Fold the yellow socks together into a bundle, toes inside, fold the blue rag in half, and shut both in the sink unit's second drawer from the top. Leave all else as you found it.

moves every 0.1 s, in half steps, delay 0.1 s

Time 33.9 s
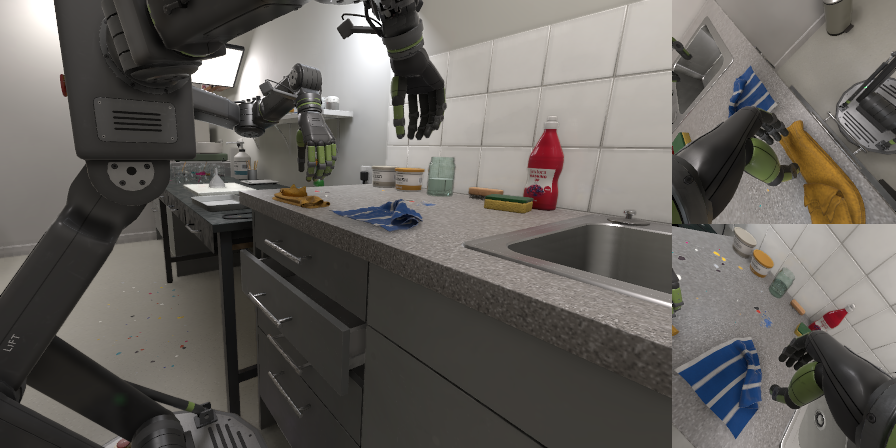C513 R531494415500600500561500579038t515520624i521574625m504573626r488574622l472576609e500461323 L480516458487596523453474584046t515484624i521423625m504423625r488422621l473420609e429482522

L516520468478480485500
R497498500 L512534475482484487500
L508548482488490490500
L503550492493494496500
L500544497
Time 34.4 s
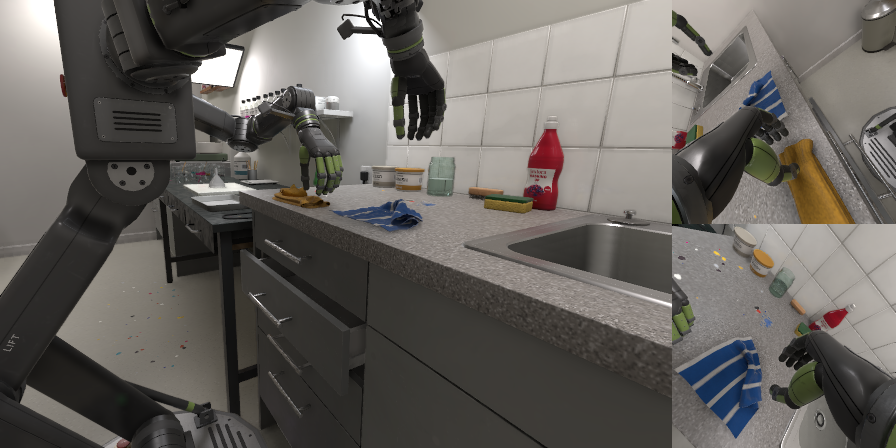C513 R531495415500600500561500579038t515520624i521574625m504573626r488574622l472576609e499461323 L484526450496600505440493580046t515484624i521423625m504423625r488422621l473420609e425494522

L497534500
L496522501
L496510501
hold
hold
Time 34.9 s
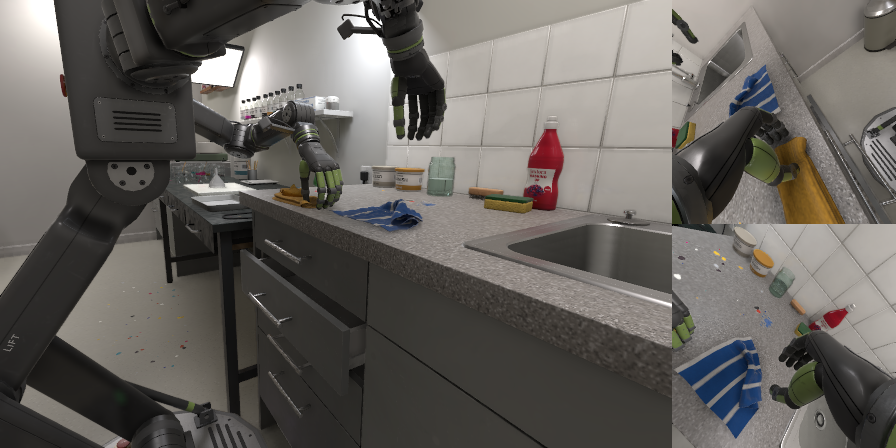C513 R531494415500600500561500579038t515520624i521574625m504573626r488574622l472576609e499461323 L484533450496600505439494579046t515484624i521423625m504423625r488422621l473420609e423498521

L499502501
L499506501
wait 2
L496506504t500494500i500504501m500504501r500505500l500505500
L493506507
L491506508i500505500m500505500l500505500
L490506510t500495500i500507500m500506500r500504500l500505500
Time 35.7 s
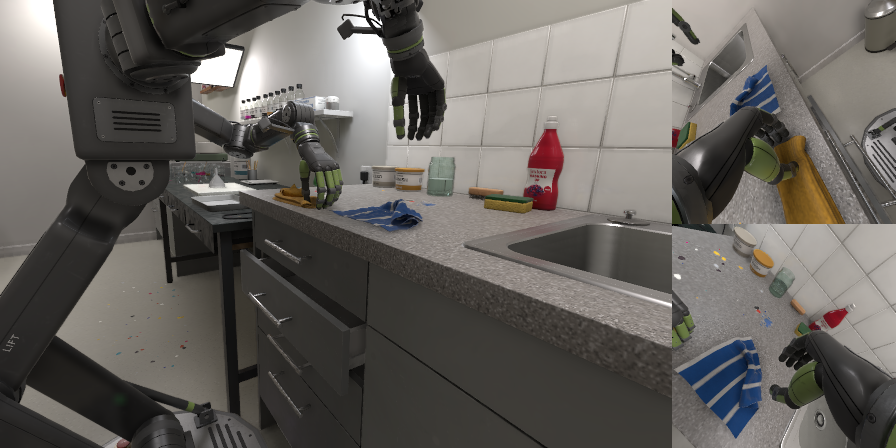C513 R531495415500600500561500579038t515520624i521574625m504573626r488574622l472576609e500461323 L484532450497600504439495579040t515480624i521423626m504426626r488427621l473425609e422499521

L490506510t500496500m500506500r500504500l500505500
L490506510t500496500i500506500m500505500r500504500l500505500
L490506510t500496500i500508499m500506500r500504500l500505500
L491506511t500496500m500506500r500504500l500505500
L493506510t500497500i500507499m500506500r500504500l500505500
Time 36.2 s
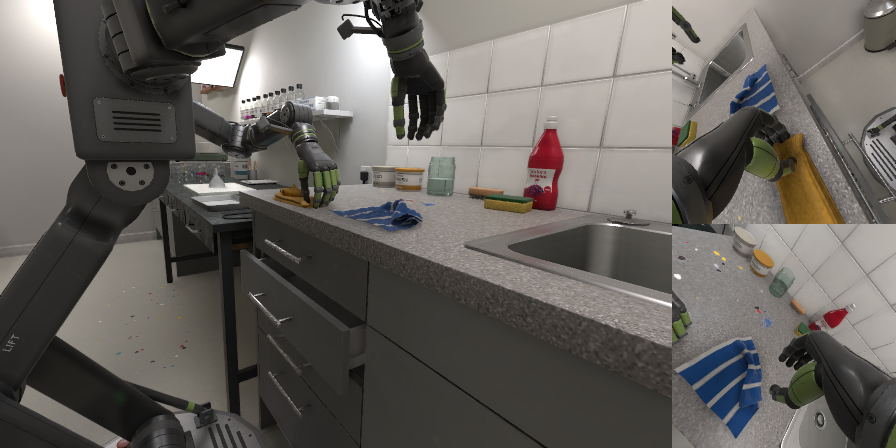C513 R531495415500600500561500579038t515520624i521574625m504573626r488574622l472576609e500461323 L483533451497600504439495579025t515473624i521431626m504434626r488432621l472432609e420499522

L491506508t500497500i500505500m500506500r500504500l500505500
L491506508i500504500m500506499r500504500l500505500
L491506508t499498501i500504500m500506500r500504500l500505500
L491506508i499505500m500505500r500504500l500505500
L491506508t499498501i500505500m500505500r500504500l500505500
